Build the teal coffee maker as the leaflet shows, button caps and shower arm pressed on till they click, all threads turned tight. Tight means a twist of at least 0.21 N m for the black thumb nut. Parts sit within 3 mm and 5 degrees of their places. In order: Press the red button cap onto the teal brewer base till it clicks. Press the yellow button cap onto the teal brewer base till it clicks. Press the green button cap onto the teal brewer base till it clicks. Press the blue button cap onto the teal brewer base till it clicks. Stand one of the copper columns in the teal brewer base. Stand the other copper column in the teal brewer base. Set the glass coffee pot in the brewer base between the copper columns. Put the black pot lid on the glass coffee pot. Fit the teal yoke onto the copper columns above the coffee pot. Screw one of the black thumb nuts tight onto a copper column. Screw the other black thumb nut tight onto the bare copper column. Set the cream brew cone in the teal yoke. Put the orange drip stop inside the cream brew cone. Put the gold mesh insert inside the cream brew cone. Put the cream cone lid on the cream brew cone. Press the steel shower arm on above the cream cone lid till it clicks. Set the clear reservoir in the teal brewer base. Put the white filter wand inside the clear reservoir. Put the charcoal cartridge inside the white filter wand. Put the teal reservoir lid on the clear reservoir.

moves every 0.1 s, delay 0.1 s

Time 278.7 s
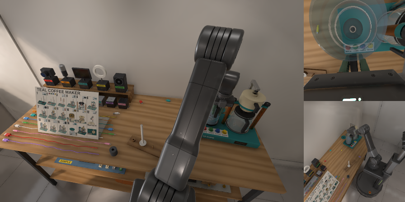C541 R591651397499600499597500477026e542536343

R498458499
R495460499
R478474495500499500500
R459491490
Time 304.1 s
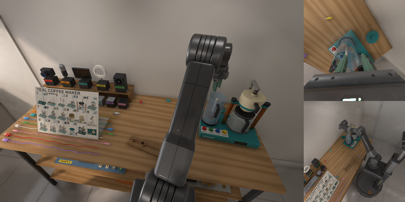C541 R595629430515599501569489572040e539544354

R507500523498484490500
R509504521498485490500
R511518520497485490500
R513531519497485489500
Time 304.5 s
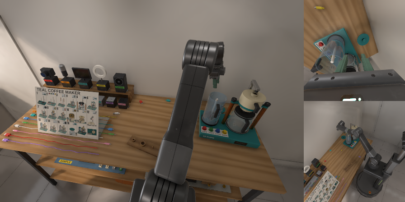C541 R599630440529596503548483586040e537550360

R516538517496485489500
R518539515496486490500
R520541514495486490500
R522542512494486489500
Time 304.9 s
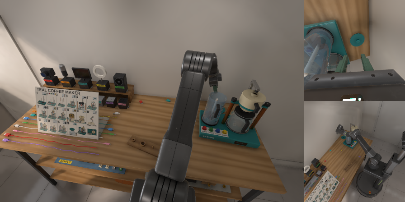C541 R607647448542590505525483596040e539561369

R524542510494486489500
R526542509494486489500
R528541508493487489500
R527540506493488490500
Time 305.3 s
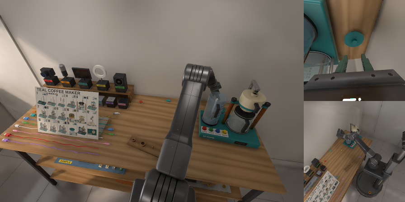C541 R618667453556583506501492600040e543578376

R522532505495491492500
R516522503496493494500
R508510500
R502502499
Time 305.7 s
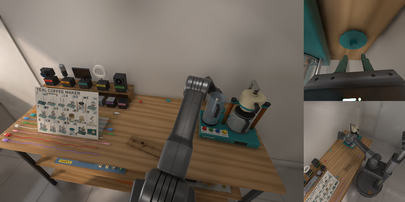C541 R626680456563577507488500599040e548594380

hold
hold
R499513499500500499500
R499526499
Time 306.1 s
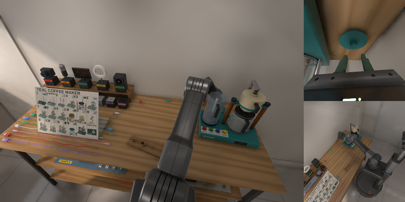C541 R627680456564577508488500599040e548595380

R499527500
R500519499
R499510499
hold
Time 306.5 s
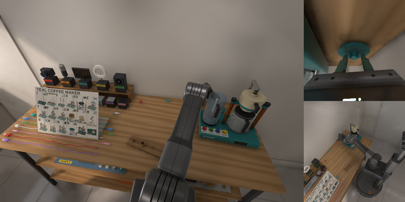C541 R627691456564577507488501599040e549603381

hold
R499499499501500500460
hold
hold
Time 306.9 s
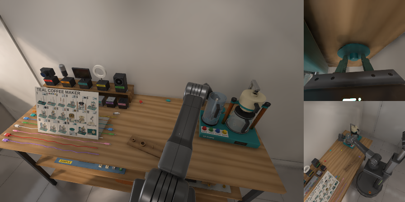C541 R627692456564576508488500599040e549604381

hold
hold
hold
hold
hold
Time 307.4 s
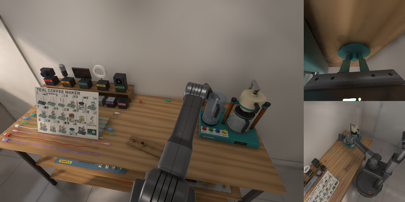C541 R627692456564576508488500599025e549603381

R499495499
R499489498
R497475496500502500500
R494463493500504501500
R491454490500506501500
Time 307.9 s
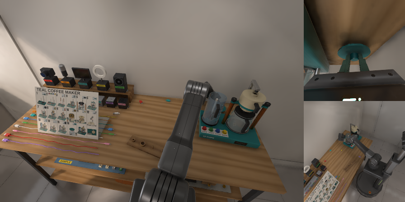C541 R626687455564576507489500599024e548599380

R490450487500508502500
R489449486500508502500
R489450486500508502500
R488450486500508502500
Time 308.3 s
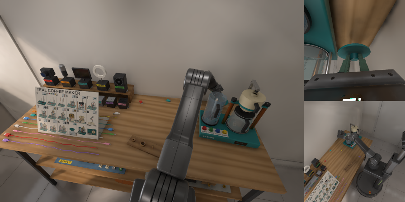C541 R623666450562578501499499600024e545582377

R488450487500509501500
R488450486500509501500
R487451484500510501500
R485453481500512501500
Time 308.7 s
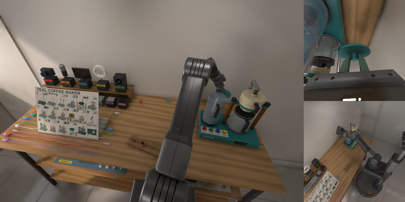C541 R618644445560579494512499599024e541568372

R482458478499514501500
R480469475499516501500
R478481473499517500500
R477490472499518499500
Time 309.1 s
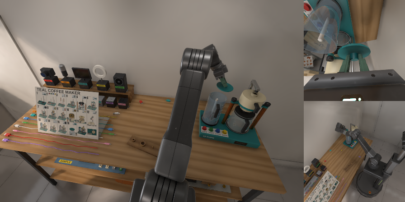C541 R611626435556580481532499595024e537558367

R477496472499518498500
R477499472498518498500
R478500473498517497500
R482502478498514497500
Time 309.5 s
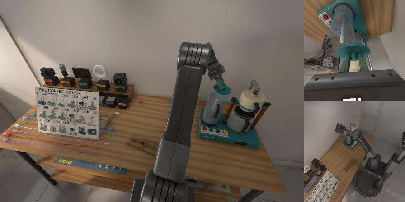C541 R601623423551579465557500583024e533552364

R487502484498510498500
R493501491499505499500
hold
hold
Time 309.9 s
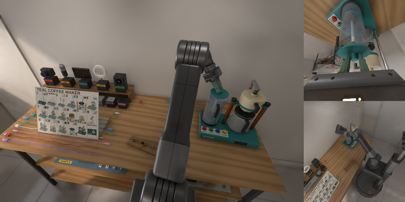C541 R596624416548576456568499573024e531550363

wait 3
R500500499
hold
R500499499
hold
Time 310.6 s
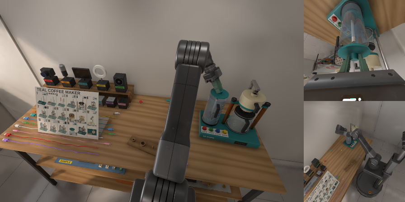C541 R596625416548576456568499573024e532551363

hold
R499508500
R498516500500500501500
R499516500
R499510500
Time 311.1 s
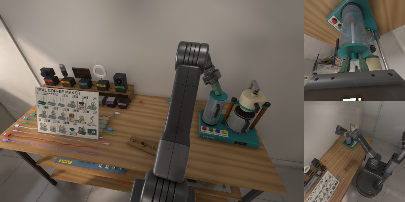C541 R596629416547576456568500573024e532552364

R499505499
hold
hold
R499499499
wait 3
R499499499500500500512
hold
hold
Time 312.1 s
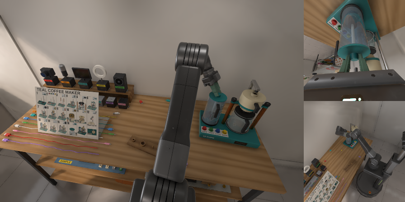C541 R595631417547576456568500573024e532553365

hold
R500499499
hold
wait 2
R499486499
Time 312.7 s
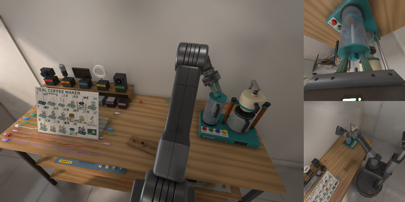C541 R596631417547576456568500573036e532553365

R499473496501500500534
R496470482
R494474466
R494476460
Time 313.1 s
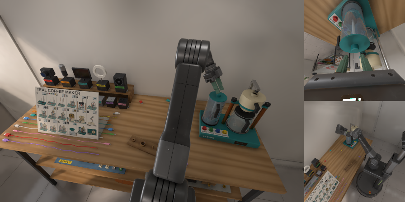C541 R595622413547577457568499573036e531547360

R494476459
R493477461
R493478464
R495482471
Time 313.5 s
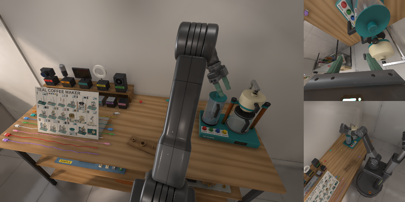C541 R593612396547577457568499573070e528533345

R496488479
R498494489
hold
hold
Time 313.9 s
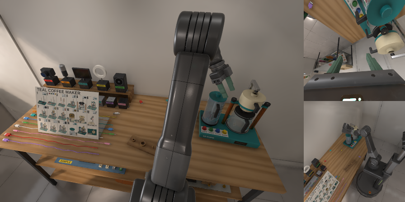C541 R592607387547577457568499573070e526527337

hold
hold
hold
hold
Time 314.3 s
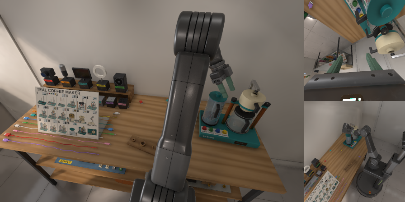C541 R592607387547577457568499573070e526527337

hold
hold
hold
hold
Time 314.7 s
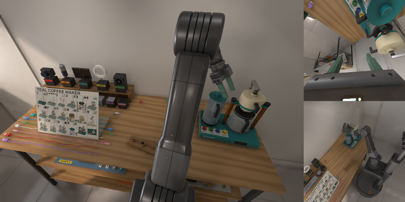C541 R592607387547577457568499573070e526527337

hold
hold
hold
hold
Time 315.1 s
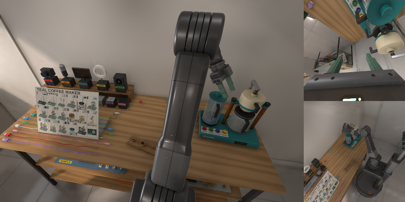C541 R592607387547577456568499573070e526527337

done
